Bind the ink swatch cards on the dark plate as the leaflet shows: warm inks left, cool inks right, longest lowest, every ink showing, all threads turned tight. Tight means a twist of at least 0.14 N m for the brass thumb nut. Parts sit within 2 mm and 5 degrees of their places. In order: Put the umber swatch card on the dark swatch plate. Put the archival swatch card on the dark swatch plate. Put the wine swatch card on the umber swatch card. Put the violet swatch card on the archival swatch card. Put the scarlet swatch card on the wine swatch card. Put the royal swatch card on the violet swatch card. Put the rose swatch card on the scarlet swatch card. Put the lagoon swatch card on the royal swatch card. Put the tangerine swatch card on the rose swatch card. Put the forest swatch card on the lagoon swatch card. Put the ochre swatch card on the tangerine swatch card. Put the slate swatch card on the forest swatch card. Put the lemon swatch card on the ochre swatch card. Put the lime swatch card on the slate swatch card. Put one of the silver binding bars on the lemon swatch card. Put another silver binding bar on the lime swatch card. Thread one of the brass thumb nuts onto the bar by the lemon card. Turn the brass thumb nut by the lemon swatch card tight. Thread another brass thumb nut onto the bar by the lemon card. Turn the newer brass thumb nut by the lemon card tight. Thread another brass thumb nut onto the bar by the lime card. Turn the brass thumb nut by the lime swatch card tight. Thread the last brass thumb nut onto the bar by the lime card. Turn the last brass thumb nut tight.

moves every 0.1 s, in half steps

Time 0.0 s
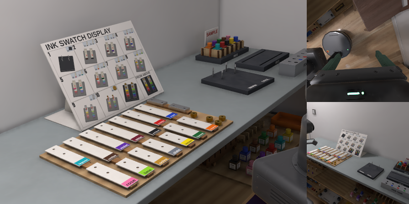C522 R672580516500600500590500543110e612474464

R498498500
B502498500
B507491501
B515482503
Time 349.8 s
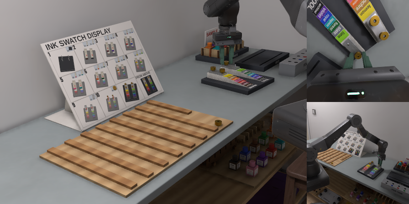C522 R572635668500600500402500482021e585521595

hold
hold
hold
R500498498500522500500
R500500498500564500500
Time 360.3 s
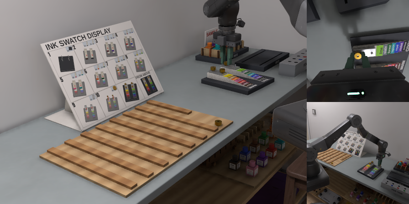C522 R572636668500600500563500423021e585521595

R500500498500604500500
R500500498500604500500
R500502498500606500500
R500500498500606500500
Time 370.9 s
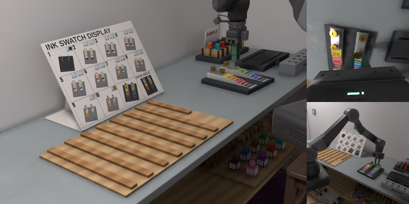C522 R580630659499600499550501586021e590511589

R502510511
hold
R500502498
hold
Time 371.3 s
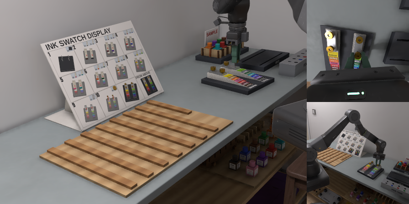C522 R580631661500600500550500586021e590512591

hold
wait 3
R499498496
hold
R499496496
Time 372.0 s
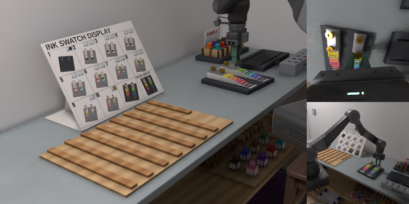C522 R580632661499600500550500586021e590512591

hold
hold
R500502498
R500506500
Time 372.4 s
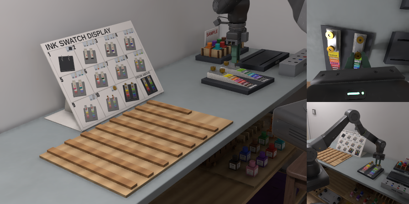C522 R580632660499600500550500586021e590512591

R498506500
R498506498
R500508498
R500508498
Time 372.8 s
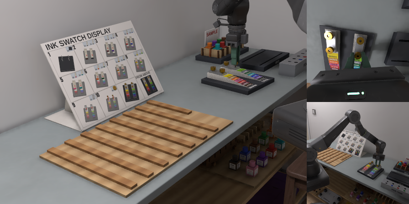C522 R580633661500600500550500586021e589514592

R500506498
R500504498500506500500
R500502498500544500500
R500502498500584500500
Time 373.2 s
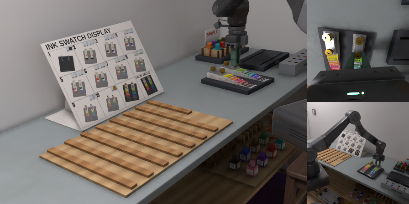C522 R580634661499600500561501579021e589514592

R500502498500604500500
R500502498500608500500
R500502498500608500500
R500502498500608500500
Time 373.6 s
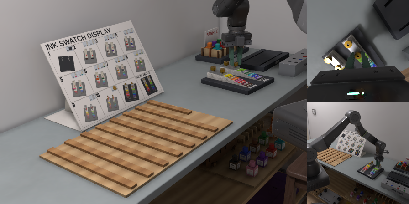C522 R580635661499600500599500513021e589514592

R500502498500608500500
R500502498500608500500
R500502498500608500500
R500502498500608500500
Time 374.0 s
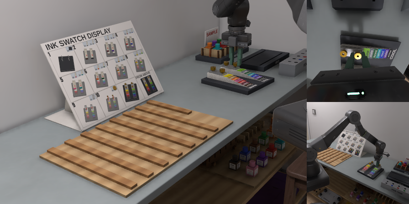C522 R580635661500600500584500446021e589514592

R498502498500608500500
R498502498500608500500
R498502498500608502500
R498502498500608502500
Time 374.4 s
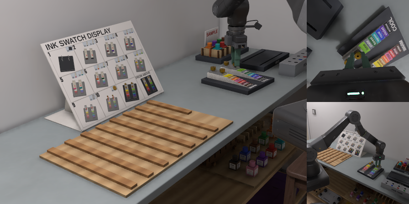C522 R580635661500600500510500401021e589514592

R500502498500608500500
R500502498500608500500
R498502498500608502500
R498502498500600502500
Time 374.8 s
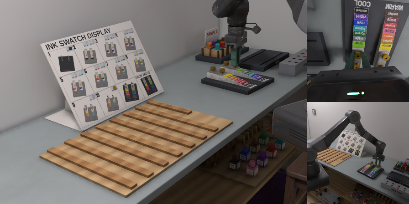C522 R580635660500600500436500423021e589514592

R498502500500562500500
R500502500500524500500
hold
hold
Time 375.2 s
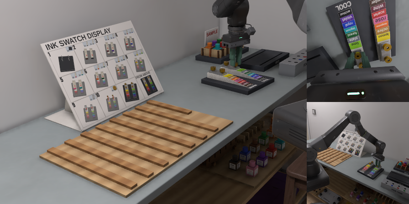C522 R580635660500600500417500444021e589514592

R500502500500500500510
R500502500500500500506
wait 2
R500502498
hold
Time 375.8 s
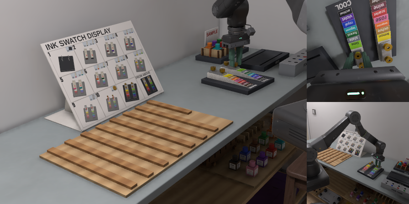C522 R580635661500600500417500444027e589515592

R500498498500492502500
R498498498500456502500
R500498498500418500500
R500498498502400500500
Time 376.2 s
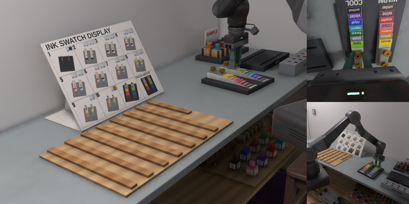C522 R580635661500600500439500421027e589514592

R500498498502396500500
R500498498500396500500
R500498498500396500500
R500498498500396500500
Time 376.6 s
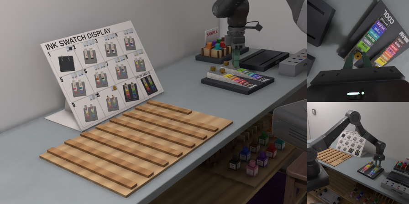C522 R580635661500600500502500400027e589514592

R500498498500396500500
R500498498500396500500
R500498498500396500500
R500498498500396500500
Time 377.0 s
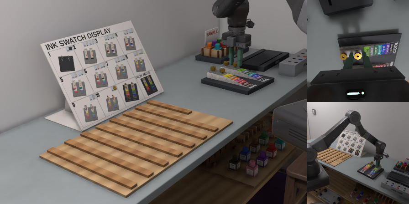C522 R580635661500600500578500438027e589514592

R500498498502396500500
R500498498502396500500
R500496498500396500500
R500498500500396500500
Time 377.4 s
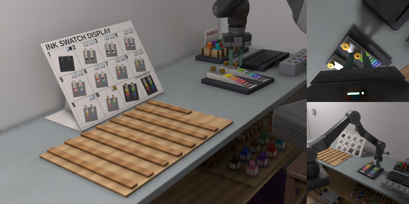C522 R580635660500600500600500501027e589514592

R500498500500396500500
R500498498500396500500
R500498498500396500500
R500498498502396500500
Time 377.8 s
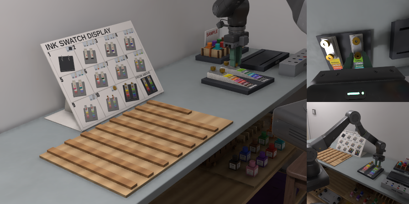C522 R580635661499600500570501571027e589514592

R500498498502396500500
R500498498500396498500
R500498498500396498500
R498498498500396500500
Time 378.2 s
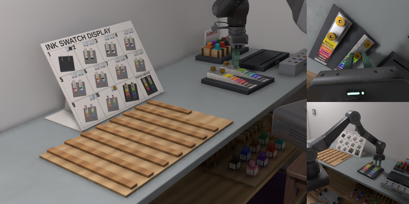C522 R580635661500600500500500600027e589514592

R500498498500396500500
R500498498500396500500
R500498498500396500500
R500498498502396500500
